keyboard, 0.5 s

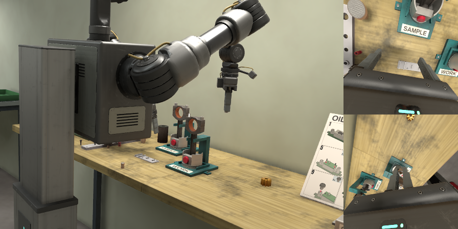R 224 219 1404, 1 100 0, -4 0 -100, 12. L -85 369 1638, 20 97 17, 70 -2 -72, 99. Base. Camera 1343, 1 18 98, 100 -6 0

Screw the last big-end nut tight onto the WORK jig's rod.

R> a100 r12 w56 q13 x12
